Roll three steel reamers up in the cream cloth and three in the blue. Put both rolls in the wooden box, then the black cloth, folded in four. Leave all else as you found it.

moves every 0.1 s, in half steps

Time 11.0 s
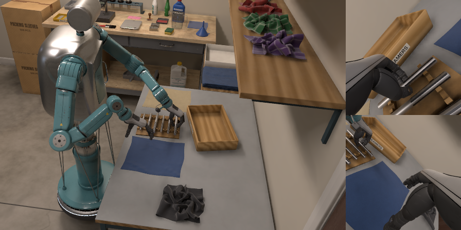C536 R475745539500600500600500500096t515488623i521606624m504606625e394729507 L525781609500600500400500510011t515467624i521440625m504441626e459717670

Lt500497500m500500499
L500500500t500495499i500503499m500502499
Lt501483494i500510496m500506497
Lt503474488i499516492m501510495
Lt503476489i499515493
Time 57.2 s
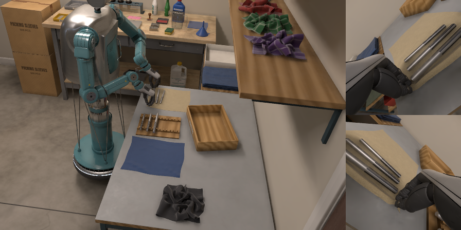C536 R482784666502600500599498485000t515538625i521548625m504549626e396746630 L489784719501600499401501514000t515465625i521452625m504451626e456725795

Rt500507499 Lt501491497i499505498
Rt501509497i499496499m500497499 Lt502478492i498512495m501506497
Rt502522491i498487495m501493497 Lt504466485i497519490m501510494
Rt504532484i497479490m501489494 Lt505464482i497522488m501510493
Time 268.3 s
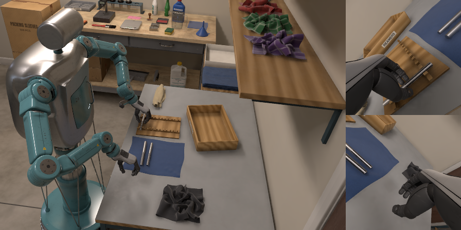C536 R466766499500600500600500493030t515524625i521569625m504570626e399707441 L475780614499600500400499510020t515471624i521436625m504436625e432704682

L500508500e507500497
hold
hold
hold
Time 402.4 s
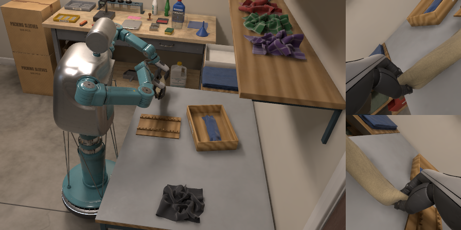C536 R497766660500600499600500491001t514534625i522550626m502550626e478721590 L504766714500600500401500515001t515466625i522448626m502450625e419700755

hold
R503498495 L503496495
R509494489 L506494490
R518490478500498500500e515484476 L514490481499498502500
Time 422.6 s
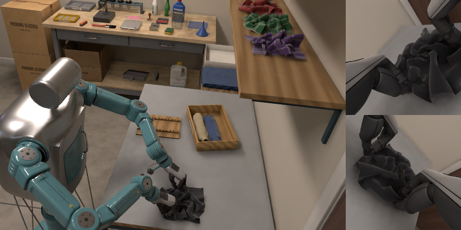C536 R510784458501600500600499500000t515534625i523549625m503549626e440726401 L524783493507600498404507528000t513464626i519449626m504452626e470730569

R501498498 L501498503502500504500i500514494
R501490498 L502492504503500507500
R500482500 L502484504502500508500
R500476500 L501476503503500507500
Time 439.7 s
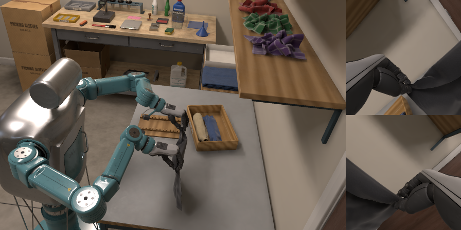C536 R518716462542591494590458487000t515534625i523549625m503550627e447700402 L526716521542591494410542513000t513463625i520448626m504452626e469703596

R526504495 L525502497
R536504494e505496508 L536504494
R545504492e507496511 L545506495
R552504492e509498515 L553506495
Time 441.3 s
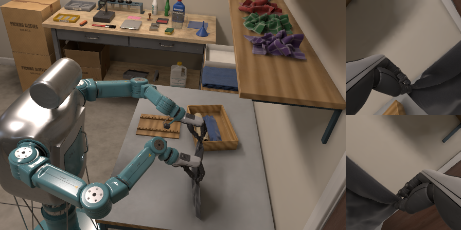C536 R538727458537593495592463487000t515534625i523549625m503550627e450705409 L546727518537593494408538513000t513463625i520449626m504452626e472707588

R476536504501500506500 L476538504500500507500
R474536505500500507500 L474536505500500507500
R469538504500500507500 L467538503502500508500
R465538504502500508500 L465538504502500508500
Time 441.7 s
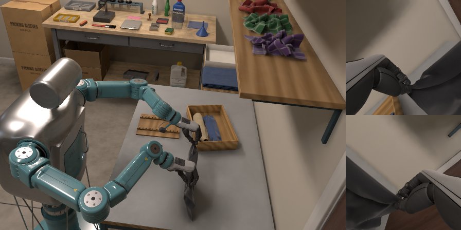C536 R532735459533594495593467486000t515534625i523549625m503550627e449708407 L540735519532594495406533513000t513463625i520449626m504452626e470710590

R460540504501500510500 L461540506502500508500
R458538507501500510500 L458538507501500510500
R455538508501500510500 L456540506501500510500
R456538506501500510500e490512486 L456538506501500510500
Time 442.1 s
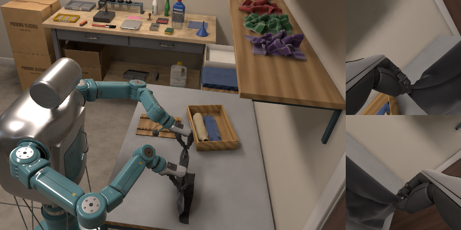C536 R523744461526596496595474486000t515534625i523549625m503550627e447712404 L531744520526596496405527514000t513463625i520449626m504452626e468714594

R455540505501500510500e491510488 L454540507503500511500e491508515
R454538507501500510500 L454538507503500511500
R451540507503500511500 L453538508503500511500
R451540507503500511500 L449540506501500510500
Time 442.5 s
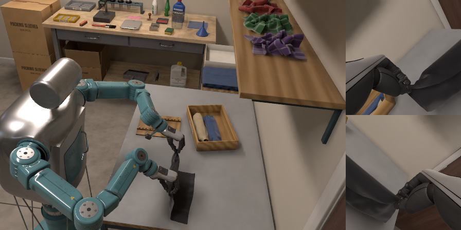C536 R513752462519598497597481486000t515534625i523549625m503550627e445715402 L521752522519598497403519514000t513463625i520449626m504452626e466717597

R450538509502500513500 L448540508501500510500
R448538508502500513500 L448538508502500513500
R451536507501500510500 L451536507502500513500
R452534505501500510500 L454532507503500511500
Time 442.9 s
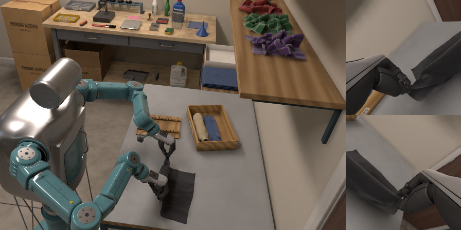C536 R503759463512599498598488486000t515534625i523549625m503550626e442720400 L511759523512599498402512514000t513463625i520449626m504452626e463720600

R454530507500500512500e493508496 L454530507503500511500e492506509
R453530508502500513500e493508496 L454530507503500511500e492504509
R451528507503500511500e491512495 L451530507503500511500
R449530506503500511500e490516496 L449530506502500513500
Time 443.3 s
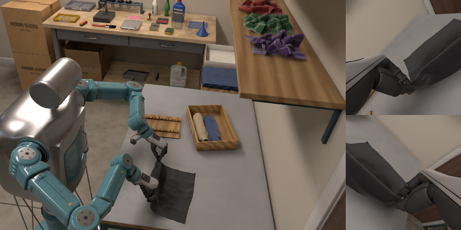C536 R492766465504600499599495486000t515534625i523549625m503549626e440722399 L501766525505600499401505514000t513463625i520449626m504452626e461722602

R451528507500500512500 L451528507500500512500
R455526508501500510500 L454526507501500510500
R460524508501500510500 L458524507504500509500
R465520504502500508500 L466520505502500508500
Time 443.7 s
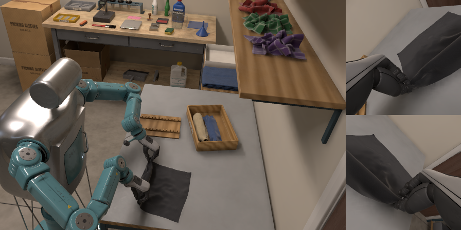C536 R481772467496600500599504486000t515534625i523549625m503549626e439726399 L489772527496600501401496514000t513463625i520449626m504452626e459725603

R475514503500500507500 L476514504500500507500
R485510502500500504500 L485508502
R492504502 L492504502
L497502501
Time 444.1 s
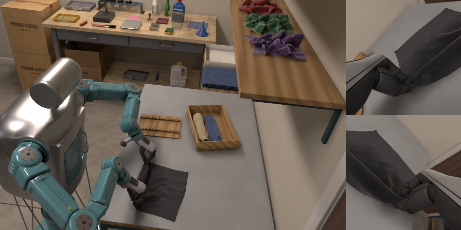C536 R477775467493600500599507486000t515534625i523549625m503549626e438727399 L485774527493600501401493514000t513463625i520449626m504452626e458726604

R500500500
hold
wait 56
R496508500498500485500 L496510502498500485500
R493518500497500470500 L495518504496500472500
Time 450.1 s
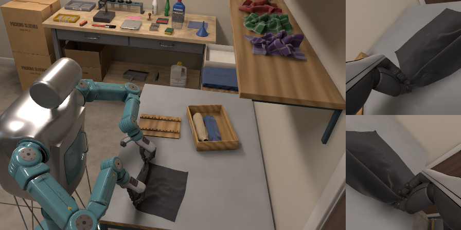C536 R477775467497600500599503486000t515534625i523549625m503549626e437728399 L485775527497600500401497514000t513463625i520449626m504452626e457727604

R493526500498500477500 L493526503498500477500
R496530500e494512501 L497530501
R497530501 L500530500e496508500
R496526502 L498526499e497504501
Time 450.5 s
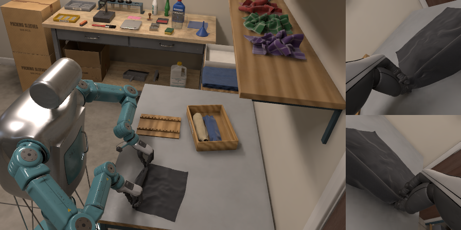C536 R476780467507600499599493486000t515534625i523549625m503549626e435731399 L485780528507600499401507514000t513463625i520449626m504452626e455731605

R494518501 L498518499
R496512500 L497514501
R498506499
R498504499500500500500
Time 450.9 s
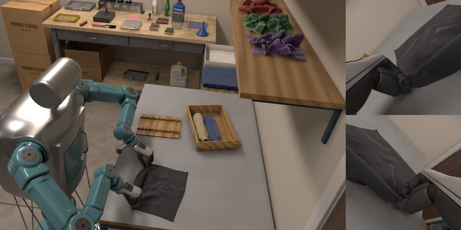C536 R475783467507600499599493486000t515534625i523549625m503549626e435733399 L485783528507600499401507514000t513463625i520449626m504452626e454732605

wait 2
Rt502520493i497491496m501495496 Lt503480493i500511496m500504497
R498504499t501503498i498506501m500510500 Lt502498498i501494500m500489500
R496504500t500484499i499525501m501522500 L496504500t502519499i500478500m500474500
R494502501t500476500i499530500m501526501 L494502501t501526499i499473500m501473500
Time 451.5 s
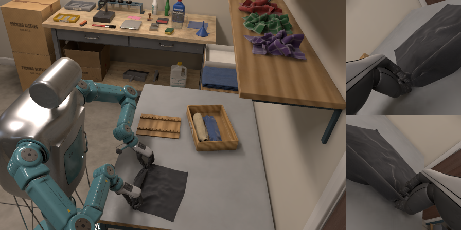C536 R475784467507600499599492486010t515533624i522557626m503558625e434733399 L484784528507600499401507514008t515464624i521442626m504441626e454732605

R493502500t500477500i498528498m501522499 L494502501t501528500i499476499m501478499
R493502500t500487500i498520497m501521498 L494502501t500522499i500481498m500486499
R493502500t501492499i499506499m500511498 L492502502t500516498i500493499m500494499
R493502500t500493500i501499501m500503501 L492502502i500499500m500498500
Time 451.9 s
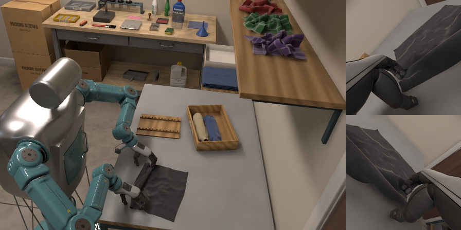C536 R473783468507600499599493486058t515513624i520586624m505586624e434733399 L483784528507600499401507514062t515493624i521415625m504417625e454732605

R493502500t500494500i501496501m500497501 L492502502i500503501
R493502500t500496500 L493500500t500501500
R492502502m500498500 L493500500t500498501
R492502502t500499500 L494500501t500494501
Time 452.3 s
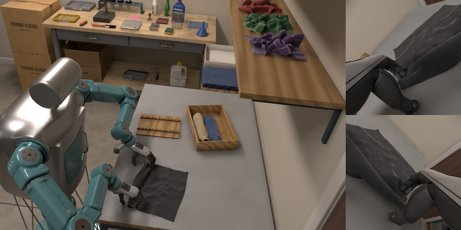C536 R472783468507600499599493486060t515508624i521583625m504583625e434734399 L481784528507600499401507514064t515497623i521417626m504417625e453732606

R492502502 L494500501t500493501
R493502500t500501500 L494500501t500493501
R493502500 L493500500t500494501
R493502500t500501500 L493500500
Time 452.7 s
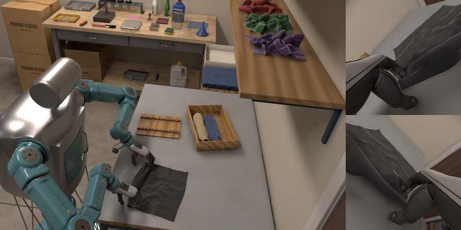C536 R470783468507600499599493486058t515510624i521583625m504583625e434734399 L480783528507600499401507514057t515489624i521418626m504417625e453733606

R494500501 L494502501t500497500
R494500501 L494502501
R494500501500500500500t500500501 L493500500
R493500500 L493500500t500501500
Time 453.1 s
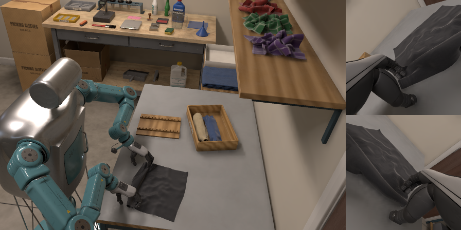C536 R469783468507600499599493486057t515511624i521583625m504583625e433734399 L479783528507600499401507514054t515486624i521418626m504417625e453733606

R493500500 L494500501
L496500502t500502500
R497502501 L497500501t500502500
hold
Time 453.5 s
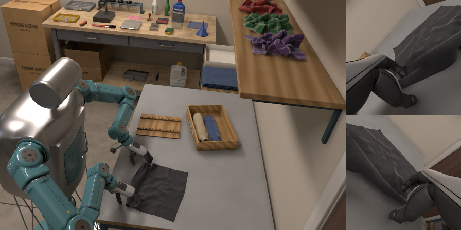C536 R468783468507600499599493486056t515512625i521583625m504583625e433735399 L478783529507600499401507514055t515488624i521418626m504417625e452733606

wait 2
Rt499499499
R500496500t499496499i500502500m500502500 L500496500t500503500i500498500m500498500
R500488500t499495499 L500486500
R502476501t500497500 L500476500
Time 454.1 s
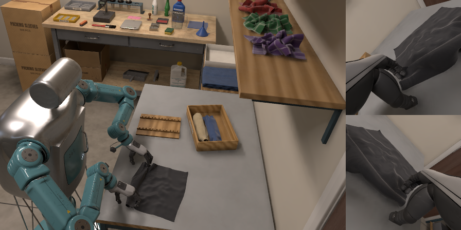C536 R468782468507600499599493486060t515509624i521584625m504584625e433735399 L478782528507600499401507514059t515490624i521416626m504416625e453733606

R502470501t501500500 L502470501
R510468499500504500500e515482502 L517470499499504502500
R525470497501510503500t500501500 L543472496501510503500e515466507
R541474495501514506500 L568476493502514504500e518462504
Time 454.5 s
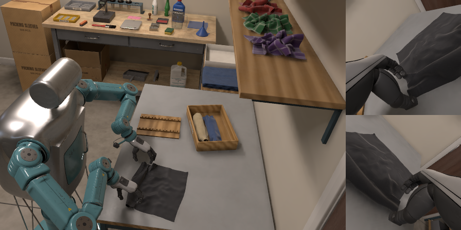C536 R470776468506600499598494482061t515508624i521584625m504585625e436731400 L482776528506600499402506517060t515491624i521416626m504416625e455728607

R549480493501516506500 L579480490501516506500e517466499
R547490492500512504500 L571488492500512504500e514476497
R537498493501506503500 L549496493498506503500
R529506492501502503500 L532506494501502503500
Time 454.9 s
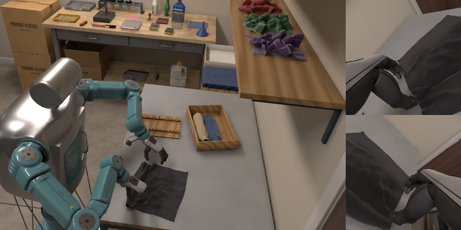C536 R480774466502600499597498474061t515509624i521585625m504585625e439729402 L496774526502600499403502526060t515491624i521416626m504416625e458723606

R524510491 L525510494
R521514492502500501500 L521512497499500502500
R516514493 L517514496499500502500
R512512496 L514512497
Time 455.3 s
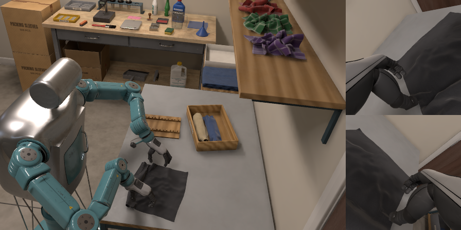C536 R484776465501600500597499474061t515509624i521585625m504585625e438729401 L500776525501600499403501526060t515491624i521416626m504416625e459724604

R509510496499500502500 L508510498
R506506499 L504506500
L502502501502500501500
L500500500
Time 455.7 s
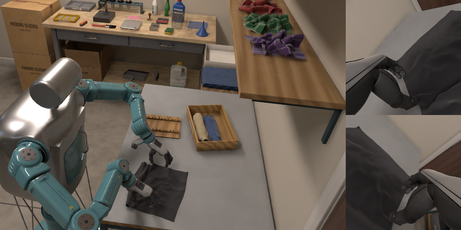C536 R485777465500600499597500474061t515509624i521585625m504585625e438729401 L501777525500600500403500526060t515491624i521416626m504416625e459725603

hold
hold
R500508500 L499508497
R499516502 L499516497
R499522502 L498522499
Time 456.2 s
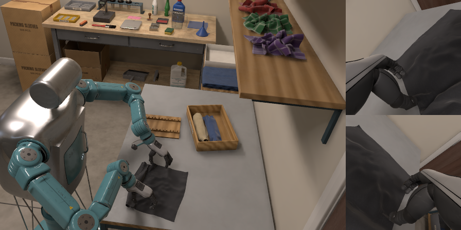C536 R485778465500600499597500474061t515509624i521585625m504585625e438730401 L501778525500600500403500526060t515491624i521416626m504416625e459725603

R499522502 L500524500
R500520500 L500520500
R501516498 L500516500
R500514500 L500514500
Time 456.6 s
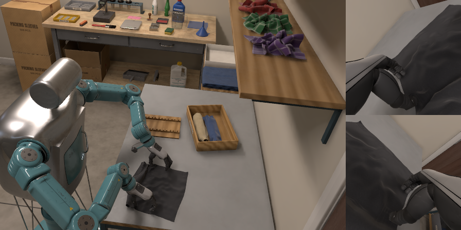C536 R485783465500600499597500474061t515509624i521585625m504585625e437732402 L501783525500600500403500526060t515491624i521416626m504416625e459727602

R500510500 L500510500
hold
R500504500 Lm500499500
hold
Li501499499
Lt501501500
Rt501500501m499501501 Lm500499501
hold
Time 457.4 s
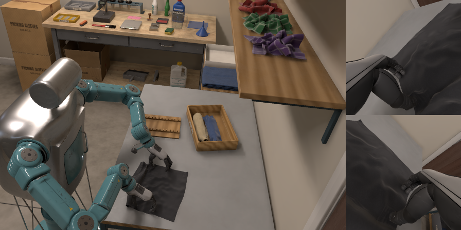C536 R485784465501600499597499474061t515508624i521585625m504584625e437733402 L501784525501600500403500526061t515491624i522415625m504415625e458728602

Rt501501501 Li500500501
Rt500503500i500497500m500498500 Lt500497500i499504500m500502500
Ri500495501m500495500 Lt500494500i499506500m500505500
Ri500495501
Rt500504500i500495500m500495500 Lt500495500i500505500m500505500
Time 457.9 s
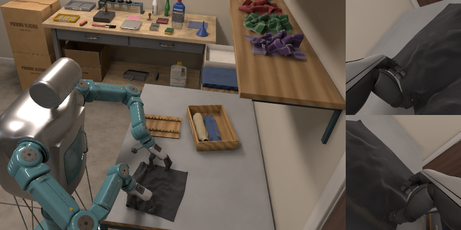C536 R485784465500600499597499474056t515510625i521581626m504582625e437733402 L501784525501600500403501526055t515488624i521419625m504418625e458728602

Ri500494500m500495500 Lt500496500i500505500m500505500
Rt500504500i500494500m500495500 Lt500496500i500505500m500505500
Rt500504500i500494500m500495500 Lt500496500i500504500m500505500
Rt501504500i500493500m500495500 Lt500496500i500504500m500505500
